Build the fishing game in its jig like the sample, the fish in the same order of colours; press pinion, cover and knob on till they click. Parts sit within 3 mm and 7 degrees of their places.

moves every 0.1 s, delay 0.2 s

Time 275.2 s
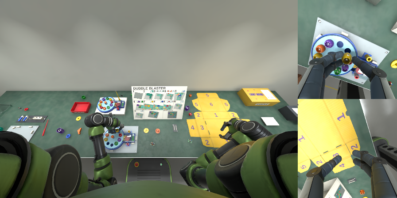C554 R620658299500600500467500405026t500477646i512521647m488521647e556652244 L441678308497600499594503533019t500518645i512483646m488483647e450650225 E500554

L500514499
L500509499
Lt500495499
hold
hold
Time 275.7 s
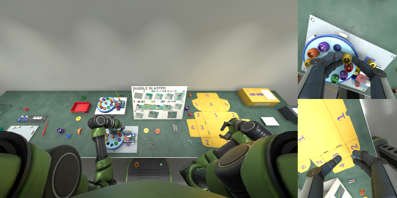C554 R620658299500600500467500405026t500477646i512521647m488521647e556652244 L441685308497600499594503533019t500518645i512483646m488483647e451650224 E500554

Lt500496499i500503499m500503499
Lt500499500i500501500m500501500
Lt500501500i500499500m500499500
Lt500502500i500498500m500498500
Lt500503500i500497500m500497500
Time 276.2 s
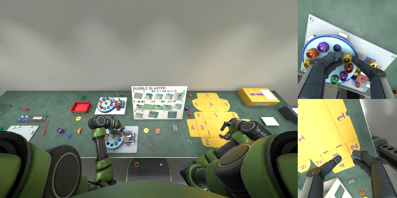C554 R620658299500600500467500405026t500477646i512521647m488521647e556652244 L441685308497600499594503533020t500519646i512482647m488482647e451650223 E500554

hold
Lm500498500
hold
L499498499
L499489499
L499477501500499500500
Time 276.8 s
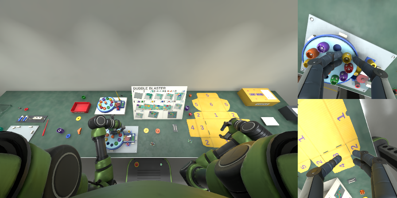C554 R620658299500600500467500405026t500477646i512521647m488521647e556652244 L441685308497600499594503533026t500522646i512479647m488479647e451650223 E500554

L498463506501497500500
L496453513503494499500
L493452526504491499500
L490456538505489498500
L487461548505489498500
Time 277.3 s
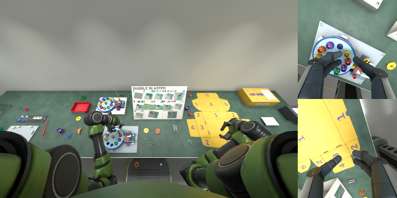C554 R620658299500600500467500405026t500477646i512521647m488521647e556652244 L440670313498600502592501539026t500522646i512479647m488479647e448651231 E500554

L486463552504489498500
L486464553503489498500
L487464553502489498500
L490465554501490499500
L493467555499491500500
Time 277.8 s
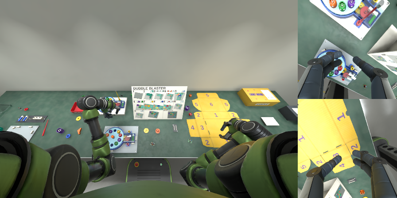C554 R620658299500600500467500405026t500477646i512521647m488521647e556652244 L434653335500600506584497554026t500522646i512479647m488479647e440651257 E500554

L499470558496492501500
L505474560494492501500
L512479560494492502500
L518484560496491502500
L524489558498490501500
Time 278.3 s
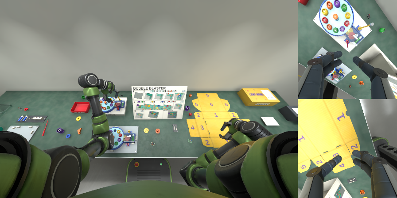C554 R620657299500600500467500405026t500477646i512521647m488521647e556652243 L434641361499600500576501564026t500522646i512479647m488479647e435641285 E500554

L529494557499489501500
L532501555500489500500
L533509553501489500500
L531522548502490500500
L528534543502490500500
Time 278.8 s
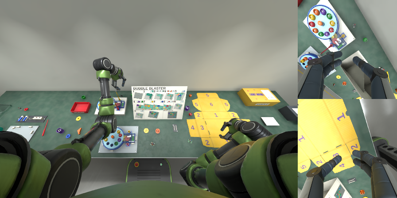C554 R620657299500600500467500405026t500477646i512521647m488521647e556652243 L446639386498600496565504576026t500522646i512479647m488479647e440629303 E500554

L522547532501490500500
L515556522501491500500
L508561511501492500500
L503560504502493500500
L500550500501494500500
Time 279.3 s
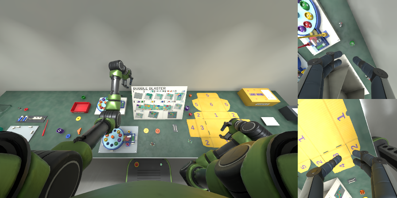C554 R620658299500600500467500405026t500477646i512521647m488521647e556652243 L455659401499600496554504584026t500522646i512479647m488479647e445627305 E500554

L500537498
L500521499501498500500
hold
hold
hold
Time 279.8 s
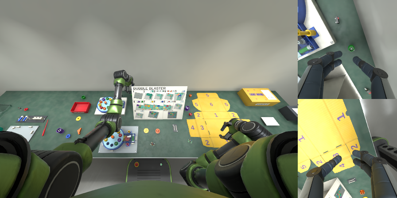C554 R620657299500600500467500405026t500477646i512521647m488521647e556652243 L455674401499600496549504587026t500522646i512479647m488479647e446630302 E500554

L499499498
hold
L499501500t500503500i500497500m500497500
L500512504t500506500i500494500m500494500
L501524508500500501500
L501532509
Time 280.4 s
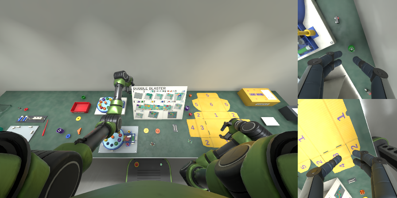C554 R620657299500600500467500405026t500477646i512521647m488521647e556652243 L455674401499600497549503587029t500524646i512478647m488478647e446630302 E500554

L501534507
L500530504
L500526502501500500500
L500516500
hold
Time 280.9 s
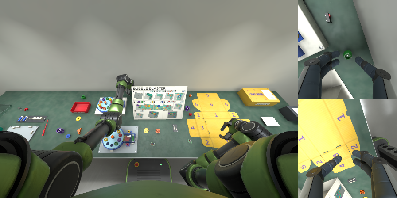C554 R620657299500600500467500405026t500477646i512521647m488521647e556652243 L456688404498600496549504587038t500528646i512473647m488473647e446628305 E500554

L500501499
hold
hold
Lt500494500i500505500m500505500
Lm500506500
Lt500494500i500505500m500506500
